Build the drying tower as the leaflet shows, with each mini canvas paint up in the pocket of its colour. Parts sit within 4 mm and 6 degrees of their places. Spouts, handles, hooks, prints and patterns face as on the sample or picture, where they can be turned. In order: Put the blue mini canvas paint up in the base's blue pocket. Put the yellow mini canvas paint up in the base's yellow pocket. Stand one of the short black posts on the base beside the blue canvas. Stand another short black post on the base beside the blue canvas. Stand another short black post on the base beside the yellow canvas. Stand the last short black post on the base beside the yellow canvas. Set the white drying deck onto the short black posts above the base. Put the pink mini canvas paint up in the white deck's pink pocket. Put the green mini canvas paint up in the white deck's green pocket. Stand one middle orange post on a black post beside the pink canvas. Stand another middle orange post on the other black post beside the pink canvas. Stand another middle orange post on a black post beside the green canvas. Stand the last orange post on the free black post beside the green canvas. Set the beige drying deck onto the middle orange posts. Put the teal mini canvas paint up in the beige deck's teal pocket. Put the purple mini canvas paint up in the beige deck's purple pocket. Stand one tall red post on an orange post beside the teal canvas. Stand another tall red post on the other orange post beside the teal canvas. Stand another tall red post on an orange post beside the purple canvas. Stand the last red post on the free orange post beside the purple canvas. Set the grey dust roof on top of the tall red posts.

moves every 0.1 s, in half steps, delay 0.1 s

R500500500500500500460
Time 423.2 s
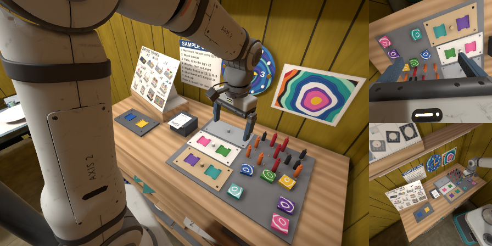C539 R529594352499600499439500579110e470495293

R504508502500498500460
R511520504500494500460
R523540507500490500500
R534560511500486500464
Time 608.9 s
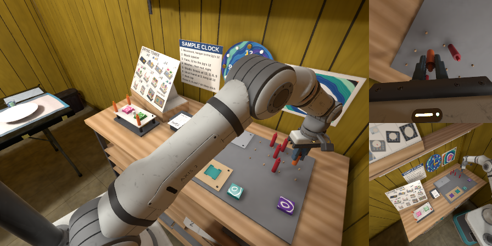C539 R598637362500600500400500499016e526536320

R423460566
R419472569
R419480569
R418488570
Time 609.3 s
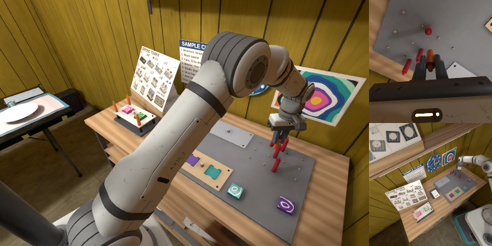C539 R581630376500600500400500499016e516529325

R418492570
R416494571
R416494571
R415496567
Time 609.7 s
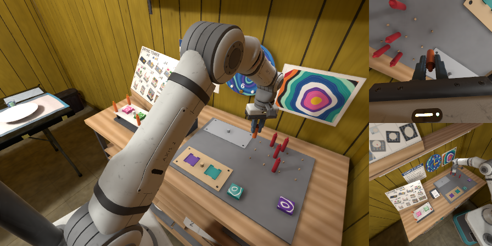C539 R563629391500600499400500499016e507526332

R414498565
R413496564
R410496564
R409496559
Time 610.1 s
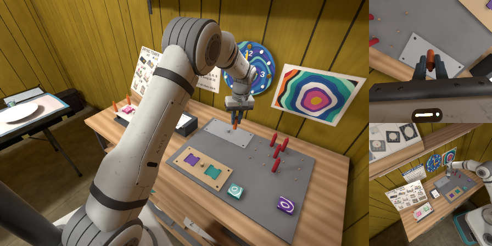C539 R544628405500600499400500499016e497525338

R408496558
R405496555
R404496553
R403496551
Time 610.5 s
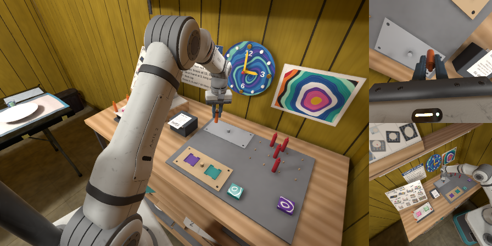C539 R524628417500600499400500499016e488524344

R403496549
R402496547
R401496545
R400496541
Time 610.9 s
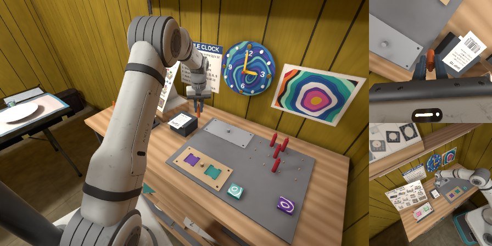C539 R503627427500600499400500499016e478525349

R399498539
R397496538
R397498538
R399496537
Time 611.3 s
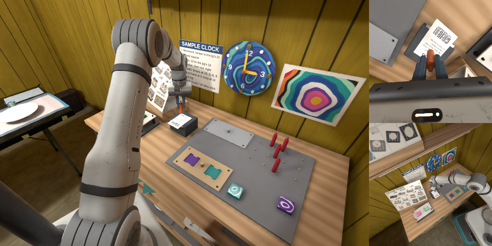C539 R481626435500600499400500499016e468527353

R398498535
R398498535
R399500537
R406502533
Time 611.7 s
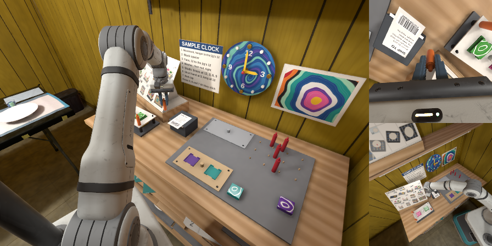C539 R460626443501600499400501499016e457531358

R418504529
R438508521
R456514515
R476516509
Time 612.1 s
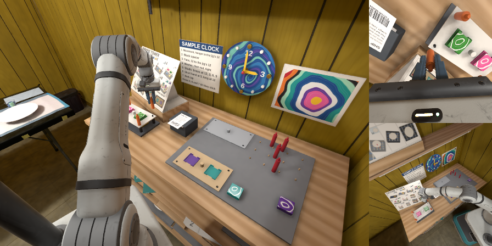C539 R446628448501600499400501499016e450537361

R492514503
hold
R502504499
R500502500500498500500
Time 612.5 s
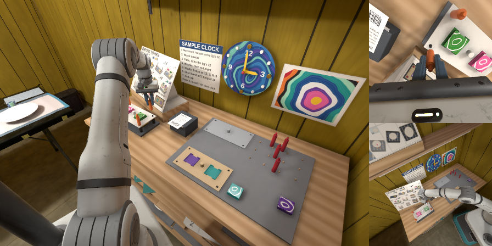C539 R445630448500600499400500499016e450538362

hold
hold
hold
R500508500
R499520498
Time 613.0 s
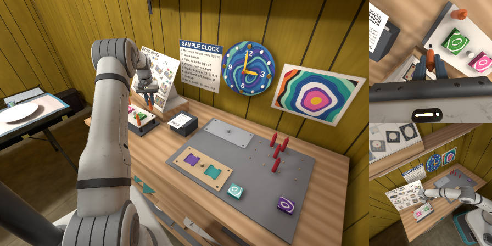C539 R445631448500600499400500498016e450538362

R500528497
R502528499
R500524500501502502500
R500520500
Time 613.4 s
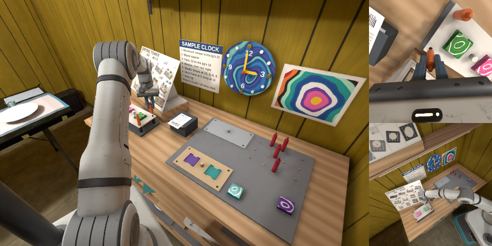C539 R445637448500600499400500498016e450540364

R500516500
R500512500
R500512500
R500510500
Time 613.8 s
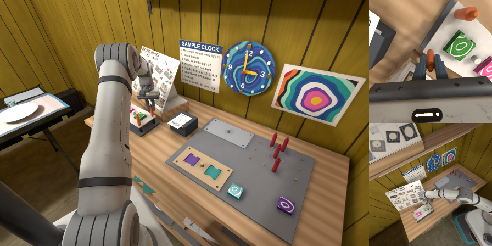C539 R445640448500600500400500499016e450541364

R500510500
R500514500
R500518500
R500520500
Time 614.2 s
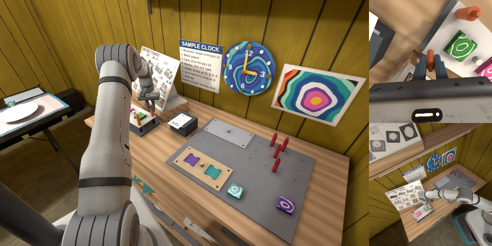C539 R445641448500600500400500499016e450542365

R500522500
R500526500
R500528500
R499530498
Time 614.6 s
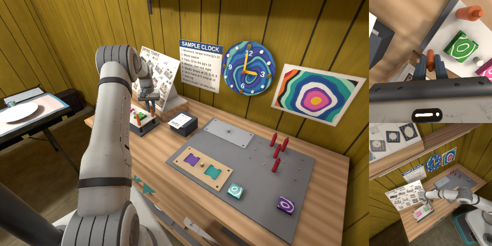C539 R445642448500600500400500499016e450543365

R499536498
R500540500
R500544500
R500546497
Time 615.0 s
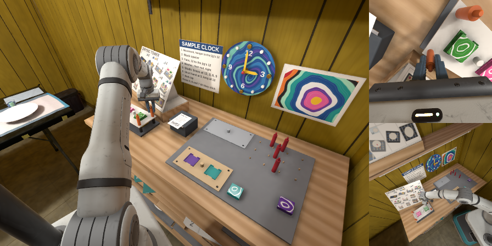C539 R445642449500600501400500499016e450543365

R500546497
hold
hold
R500532497
R500520497
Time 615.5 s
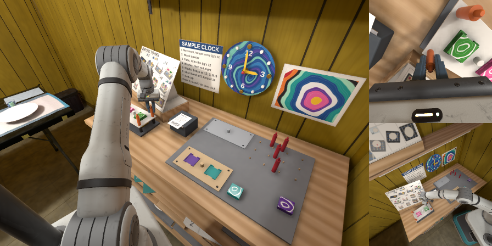C539 R445642449500600501400500499016e450543365

R500510497
R500502497
R500500497
R500498497499500498510
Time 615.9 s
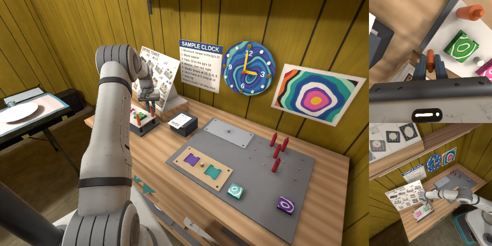C539 R445642449500600500400500499016e450542365

hold
hold
hold
R500496500
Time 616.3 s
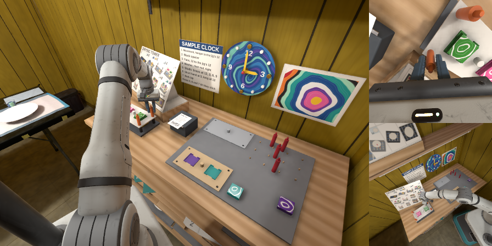C539 R445642448500600500400500499026e450542365

R500484500
R500466500
R500440500
R503426495500500500503
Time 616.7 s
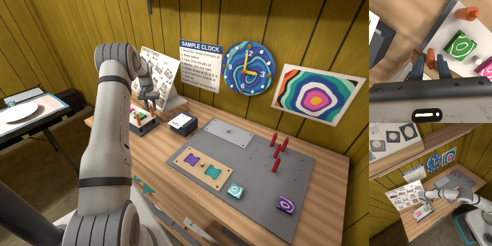C539 R445637448500600500400500499026e450539363

R522436470500502500500
R547460440500506500500
R562484423498514501500
R568502418498520501500
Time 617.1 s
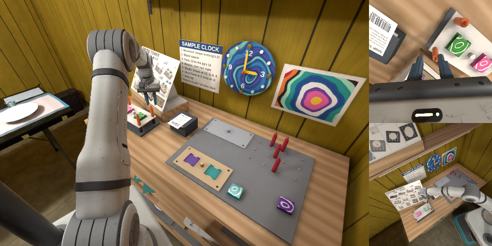C539 R451625440500600501400500502029e454527354

R568514418500520500500
R567516417500520500500
R567518417499522498500
R566520419497522500500
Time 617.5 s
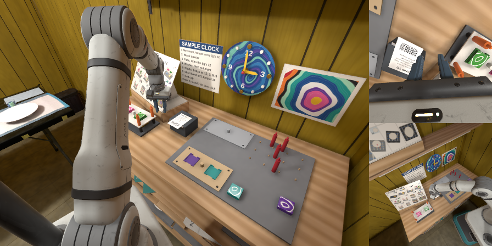C539 R466628422500600501401500517029e461517343

R566520419497520500500
R566520419500520500500
R565522418500522500500
R565524418499522498500
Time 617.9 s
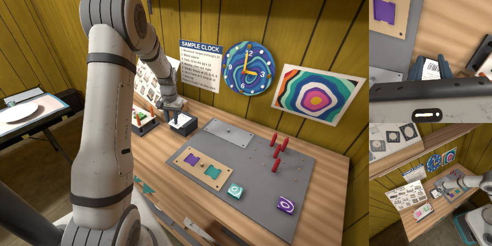C539 R480632405500600500405500532029e467511335

R566524419499520498500
R566526419500520500500
R566526419500522500500
R565528421499520498500
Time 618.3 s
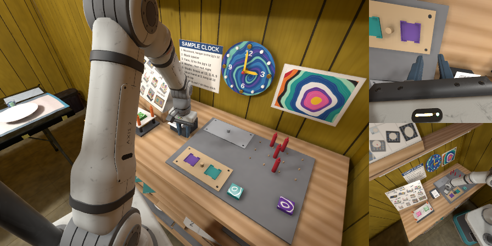C539 R494638388500600500412499547029e475509329

R558528428499518498500
R550526437499516498500
R540524451500514500500
R530522464498512501500
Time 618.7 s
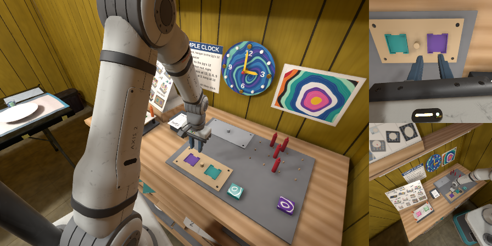C539 R506644373500600500419500558029e481509326

R518518478
R508514488499504498500
R503508495
hold
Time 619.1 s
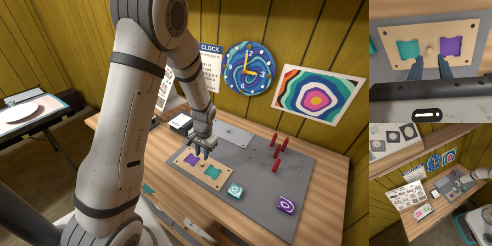C539 R509647369500600499422500562029e484510326

hold
R500500500
hold
hold
R500516500
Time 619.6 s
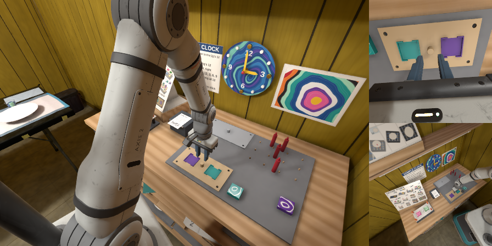C539 R509647369500600499422500562029e484510326

R500532500
R501544502
R500546500
R500540500
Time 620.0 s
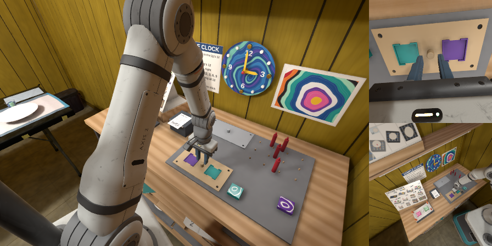C539 R509656369500600499422500562029e487515332

R500532500
R500522500
R500514500
hold
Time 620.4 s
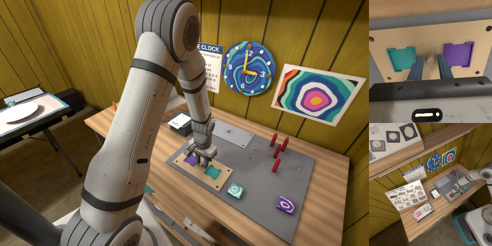C539 R509661369500600499422500562029e489518335

hold
R500498500501500502471
hold
hold
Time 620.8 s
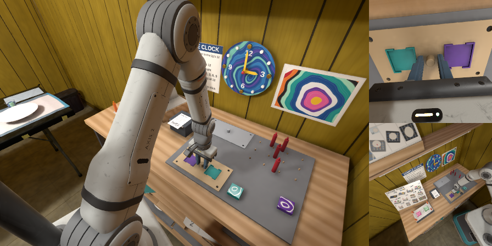C539 R509661369499600500422500562019e490518335

hold
hold
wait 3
R500484500
R498464501500496500500
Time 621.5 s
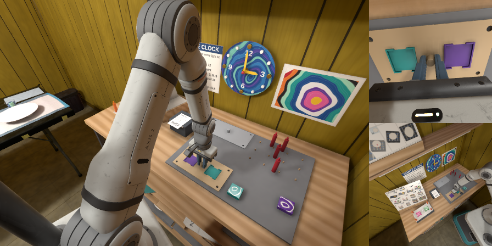C539 R509661369499600500422500562016e489517334

R494444502500482500500
R489432506500470500500
R486434514499464498500
R481440521499462498500
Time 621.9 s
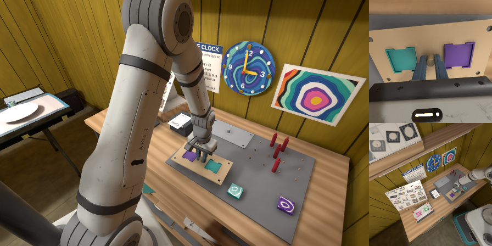C539 R508649370499600500413500550016e483510327

R475448523500462500500
R471452525501462502500
R468456530500462500500
R463460534500462500500
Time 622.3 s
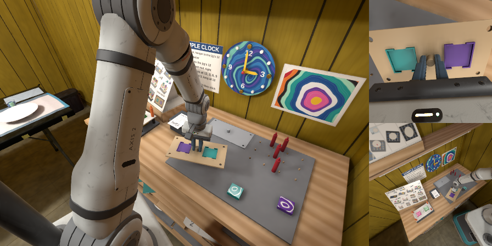C539 R503638375500600500403500523016e476506323

R462466535500460500500
R462470535500460500500
R459472538500462500500
R458474541501462502500
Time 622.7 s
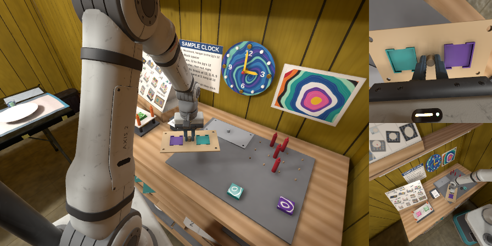C539 R494631383500600499400500493016e471505323

R457476539501462502500
R457480539500462500500
R455482540500462500500
R455482540500462500500
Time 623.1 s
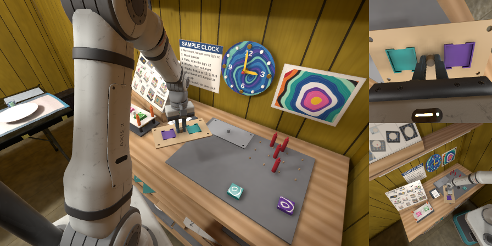C539 R485627391500600499406500465016e467505325

R458484541500462500500
R457486542500462500500
R455488540501462502500
R455488540501460502500
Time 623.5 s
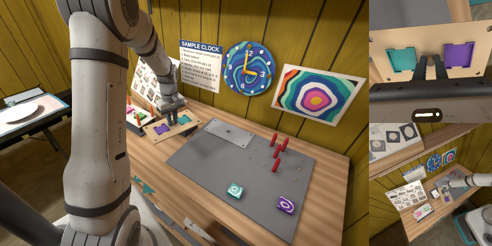C539 R476624400500600499420499440016e463507329

R455488540500462500500
R454490542500462500500
R454492542500462500500
R455490540501462502500
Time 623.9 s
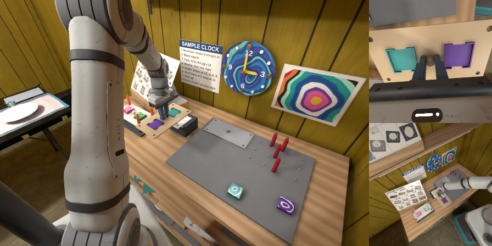C539 R466621409500600499440499420016e459510334

R455492540500462500500
R455492543500462500500
R455494543500462500500
R455492543501460502500
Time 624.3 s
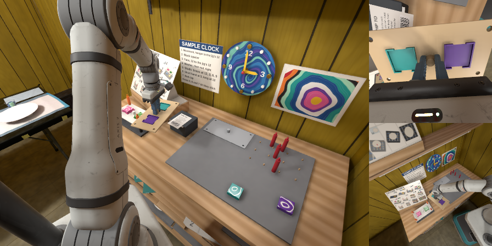C539 R456620418500600499466499406016e455514340

R455492540501460502500
R454494542502462499500
R454494542502462499500
R454494542500462500500
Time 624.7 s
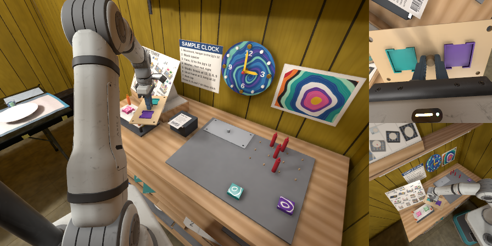C539 R447619427500600499494499400016e451518345

R455494540500462500500
R455496540500462500500
R454498542501462502500
R455498543501462502500
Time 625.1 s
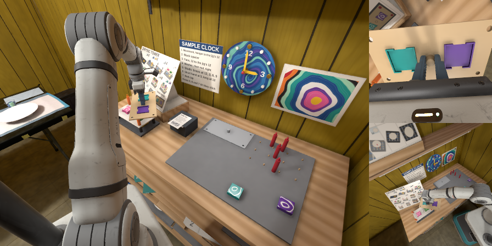C539 R437618436500600499523499403016e446525352

R457498542500462500500
R454498542500462500500
R454500542500462500500
R455504540500462500500
